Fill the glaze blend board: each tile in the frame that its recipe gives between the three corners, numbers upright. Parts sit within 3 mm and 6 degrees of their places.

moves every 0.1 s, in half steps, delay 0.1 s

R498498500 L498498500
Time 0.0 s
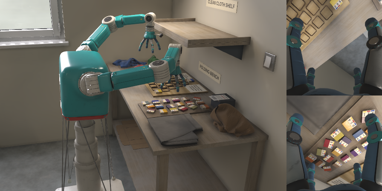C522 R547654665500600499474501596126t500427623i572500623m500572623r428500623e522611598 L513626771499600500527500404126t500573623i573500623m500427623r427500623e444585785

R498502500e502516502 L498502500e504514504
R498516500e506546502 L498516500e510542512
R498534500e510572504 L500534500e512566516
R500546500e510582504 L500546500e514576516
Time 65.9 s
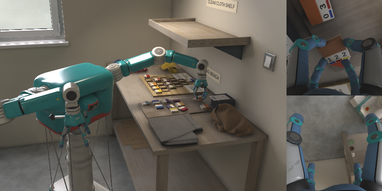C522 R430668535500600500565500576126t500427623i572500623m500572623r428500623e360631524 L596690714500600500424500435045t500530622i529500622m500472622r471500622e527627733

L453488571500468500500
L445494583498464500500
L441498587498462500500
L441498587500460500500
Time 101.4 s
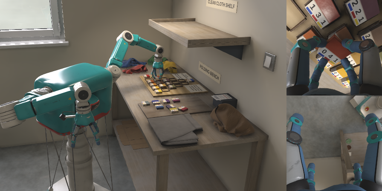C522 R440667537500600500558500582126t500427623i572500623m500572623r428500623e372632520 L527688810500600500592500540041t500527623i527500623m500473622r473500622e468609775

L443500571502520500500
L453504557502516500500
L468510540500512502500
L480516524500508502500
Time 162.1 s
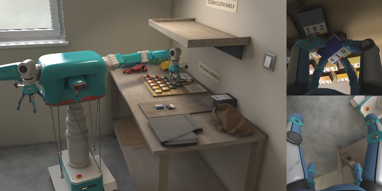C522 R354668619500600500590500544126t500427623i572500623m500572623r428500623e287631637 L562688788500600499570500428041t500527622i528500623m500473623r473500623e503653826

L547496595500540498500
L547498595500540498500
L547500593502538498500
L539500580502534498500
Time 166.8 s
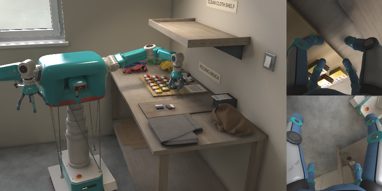C522 R355667619500600500590500544126t500427623i572500623m500572623r428500623e287632637 L560688745500600500533500406054t500533623i534500623m500467623r466500623e516636803

L473496400498496500500
L475496400498496500500
L475496402498496500500e491454400
L473498402498496500500e491474404
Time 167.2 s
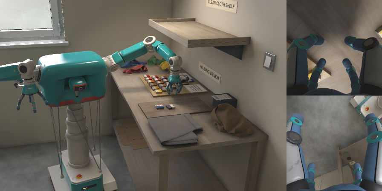C522 R354667619500600500590500544126t500427623i572500623m500572623r428500623e287632637 L554688723500600500536500407054t500533623i534500623m500467623r466500623e516618782

L475500406498496500500e487484408
L477500414500496500500e485492416
L481502434
L487506452498498500500
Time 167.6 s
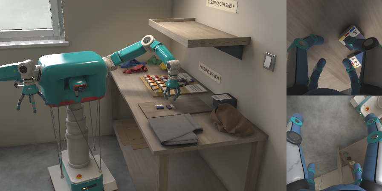C522 R354668619500600500590500544126t500427623i572500623m500572623r428500623e287632637 L549689702500600500539500408054t500533623i534500623m500467623r466500623e513614761

L492510470
L496510486
L496504496
L498498500
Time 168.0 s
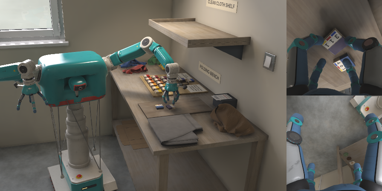C522 R355668619500600500590500544126t500427623i572500623m500572623r428500623e287632637 L547691694500600500540500408054t500533623i534500623m500467623r466500623e512615754

hold
hold
L502510502
L502524502
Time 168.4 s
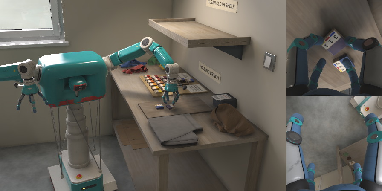C522 R354667619500600500590500544126t500427623i572500623m500572623r428500623e287632637 L547693694500600500540500408054t500533623i534500623m500467623r466500623e512615753

L500528500
L500524500t500496500i495500500m500504500r504500500
L500516502t500490500m500505500r505500500
L500508502t500495500i495500500m500505500r505500500
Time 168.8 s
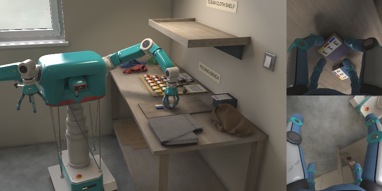C522 R355668619500600500590500544126t500427623i572500623m500572623r428500623e287632637 L547698694500600500540500408048t500530623i531500623m500469623r469500623e512617752

Lt500495500i494500500m500505500r505500500
L500500502t500501500i495500500m500501500r505500500
Lt500498499i497500499m500503499r503500499
Lt500494498i492500497m500509497r508500497
L500496502t500489497i487500495m500515495r514500495
L500480502t500489496i485500494m500516494r515500494
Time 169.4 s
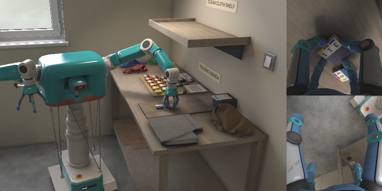C522 R354668619500600500590500544126t500427623i572500623m500572623r428500623e287632637 L547699694500600500540500408043t500527623i527500623m500471623r471500623e512618752

L500464504500498500500
L500452510500492500500
L502452520500486500500
L506464540500472500500r514500495
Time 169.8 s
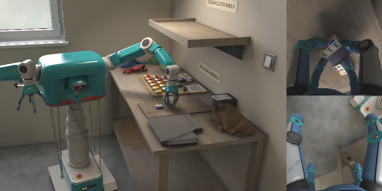C522 R355668619500600500590500544126t500427623i572500623m500572623r428500623e287632637 L548692695500600500544500410041t500526623i527500623m500472623r472500623e512614755

L509478560500458500500
L513488582500444500500e511496580
L515494596500434500500e513508594
L515496602500428500500
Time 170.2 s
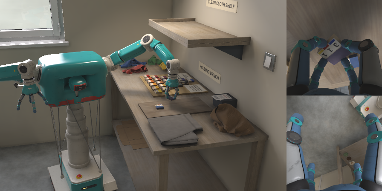C522 R355668619500600500590500544126t500427623i572500623m500572623r428500623e287632637 L550688707500600500568500426041t500526623i527500623m500472623r472500623e513612767

L515496600500428500500
L513498594500432502500
L513500588500436502500e521616604
L515500590502436502500e511630590
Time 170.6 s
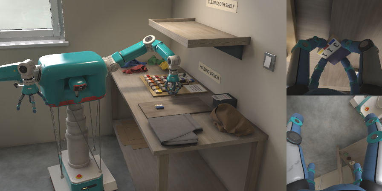C522 R354667619500600500590500544126t500427623i572500623m500572623r428500623e287632637 L553688729500600499596500471041t500526623i527500623m500472623r472500623e516622791

L517498600502430500500e493610578
L515496602500428500500e481580566
L517496604502428500500e473554560
L517496602502428500500e469520554
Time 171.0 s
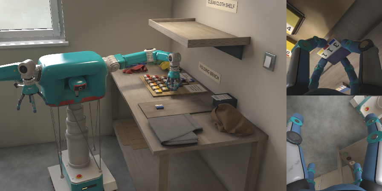C522 R355668619500600500590500544126t500427623i572500623m500572623r428500623e287632637 L557688753500600499596500529041t500526623i527500623m500472623r472500623e514650812

L517496602500428500500e465498554
L517496602500428502500e465504550
L517496600500428500500
L515498600502428500500
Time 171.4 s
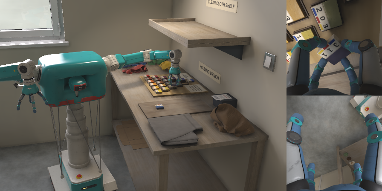C522 R354667619500600500590500544126t500427623i572500623m500572623r428500623e287631637 L560688772500600499571500570041t500526623i527500623m500472623r472500623e508650821

L515498600502430502500
L517496598500430500500
L517498600500430500500
L513500590500436500500
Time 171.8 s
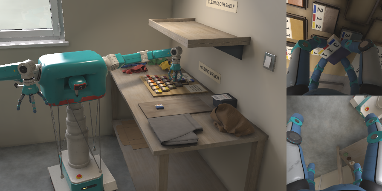C522 R355668619500600500590500544126t500427623i572500623m500572623r428500623e287631637 L563688794500600500524500597041t500526623i527500623m500472623r472500623e502654828

L511504574500446500500
L509510552500462500500
L506514532502478500500
L502516518502488500500
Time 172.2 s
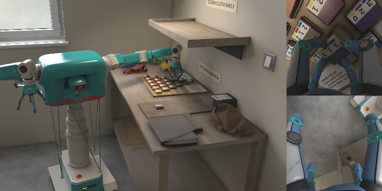C522 R355667619500600500590500544126t500427623i572500623m500572623r428500623e287631637 L566690811500600499481501598041t500526623i527500623m500472623r472500623e499655831

L500516508
L500510502
L500502500500500500500
hold
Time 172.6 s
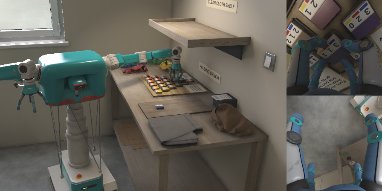C522 R355667619500600500590500544126t500427623i572500623m500572623r428500623e287631637 L566693813500600500478500597041t500526623i527500623m500472623r472500623e498656831

hold
hold
L500504498
L500510498
L500512500
